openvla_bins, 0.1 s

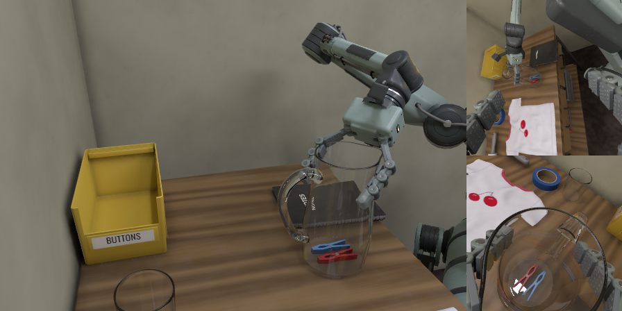R 158 52 609, -55 80 -23, -71 -31 63, 96. L 543 -138 424, -54 32 78, 84 22 49, 116. Camera 476, 0 -90 -44

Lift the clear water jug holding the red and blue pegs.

128 125 127 128 128 128 190 128 128 128 128 128 128 255
